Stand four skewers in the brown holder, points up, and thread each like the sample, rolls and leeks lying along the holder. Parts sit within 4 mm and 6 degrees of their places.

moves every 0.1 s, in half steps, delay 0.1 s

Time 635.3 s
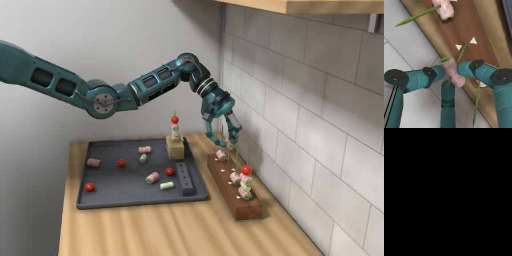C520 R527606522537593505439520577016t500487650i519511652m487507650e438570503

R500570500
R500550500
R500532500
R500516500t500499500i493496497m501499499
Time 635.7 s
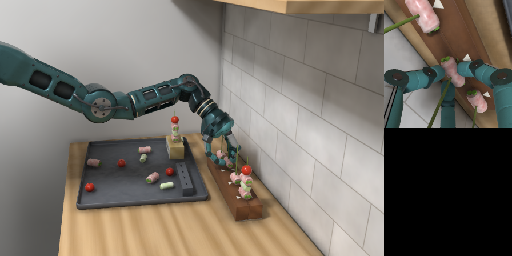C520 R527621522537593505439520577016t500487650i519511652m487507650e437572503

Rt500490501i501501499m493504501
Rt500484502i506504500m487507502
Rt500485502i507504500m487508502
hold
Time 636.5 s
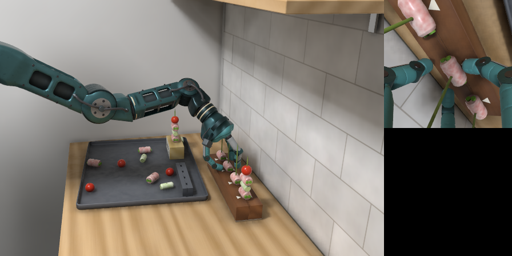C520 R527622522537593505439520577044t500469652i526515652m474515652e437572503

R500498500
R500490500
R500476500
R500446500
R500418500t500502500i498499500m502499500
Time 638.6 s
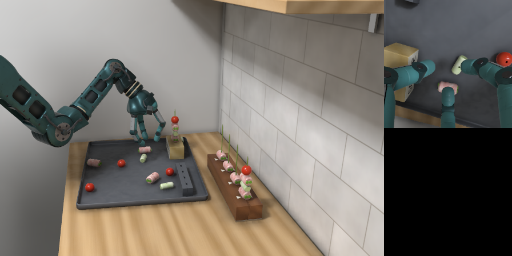C520 R462620559514599500401514510038t500472652i524514653m476514652e402594511

R491514506
hold
R500502500
hold
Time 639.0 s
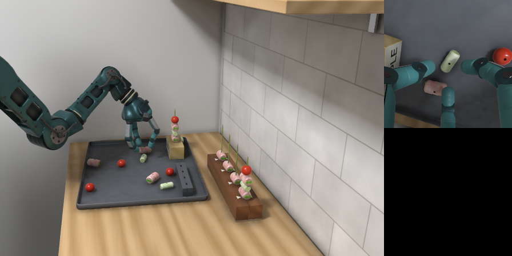C520 R458625561513599500401513506038t500472652i524514653m476514652e400595510

hold
R498508499
R498518499499500502500
R496530499
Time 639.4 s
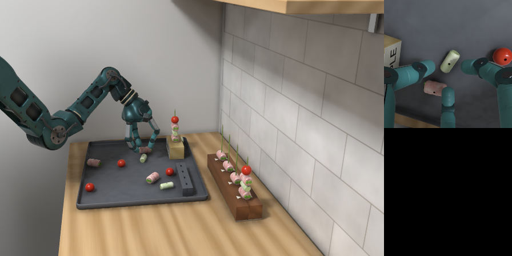C520 R458626560512599500401512506038t500472652i524514653m476514652e400595510

R496538499
R497536498500502500500
R498528499t500503500i497498500m502499500
R500518500t500508500i492496500m507496500
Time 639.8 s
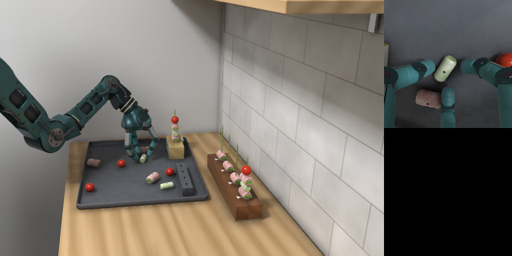C520 R457633560512599499401512506038t500472652i524514653m476514652e399597509

R500508500t500512500i489494500m510494500
R500502500t500512500i489494500m510494500
Rt500501499i499499499m501499499
Rt500503497i497498497m503498497
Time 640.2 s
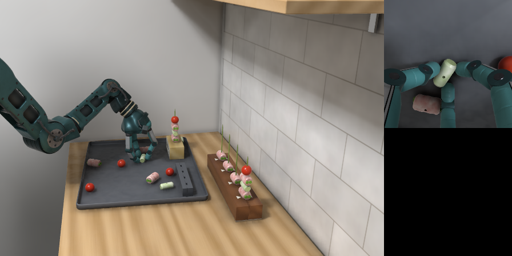C520 R457635560512599499401512507023t500479654i517510654m482510653e398597508

hold
Rt500508497i495497498m505497498
Rt500507498m504497499
R504494498
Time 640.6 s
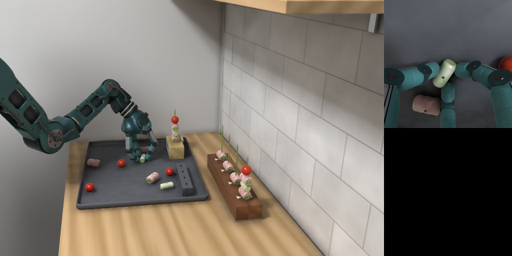C520 R457636560512599499401512507022t500479653i516509652m483510652e398597508

R508486498500498500500
R523466494500496500500
R545438487500494500500
R569416479500492500500i496496499m503497499
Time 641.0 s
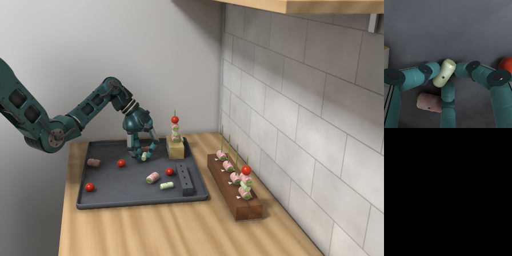C520 R459632560512599499401512505022t500479653i516509652m484509652e400596509

R587404474500490500500i497496499m503497499
R599402471500490500500i497496498m503497499
R603400468500490500500i497496498m502496499
R603406468499488502500i497496498m502496499
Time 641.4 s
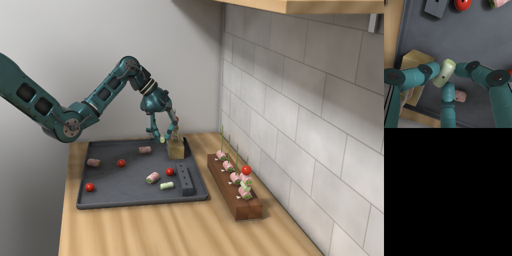C520 R477613554512599500401512499022t500479653i516509653m484509652e413588511

R603414468500488500500i497496498m502496498
R602434470500488500500i497496498m502496498
R602462470500488500500i497496498m502496498
R594484472501490498500i498496499m502496499
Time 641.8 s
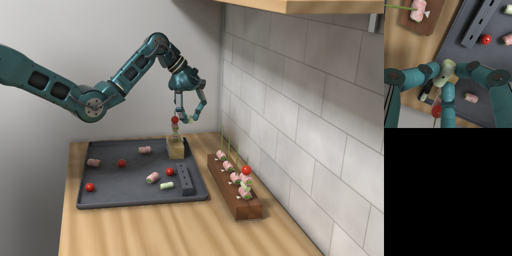C520 R499595548510599501401510490021t500479653i515509653m484509652e430573512

R578496478501492498500i498496498m501496499
R553500485501494498500i498496498m501496499
R530502491501496498500i497496498m502496499
R512502496i498496499m502496499
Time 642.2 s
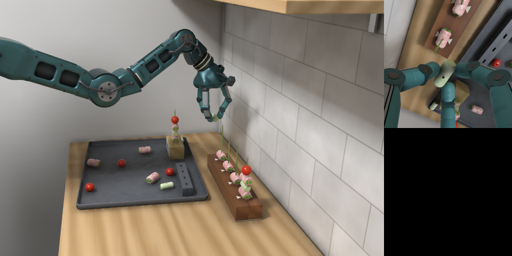C520 R516593543510599501402510484022t500479653i516509652m484509652e440563508

Ri498496499m502496499
Rt500507498i498496499m502496499
Ri497496498m502496498
Ri497496498m502496498
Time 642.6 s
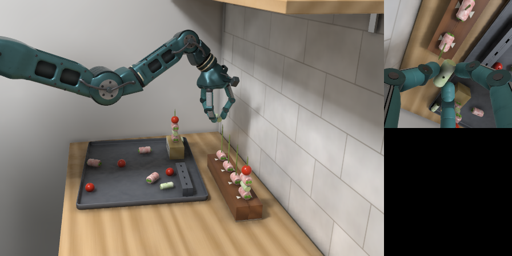C520 R518593542511599502402511483022t500479653i516509653m484509653e441562508

R502502501t500507497i497496498m502496498
R504502501i497496498m501496499
R510502500501500503500i498496498m501496499
R517504497502498504500i498496498m501496499
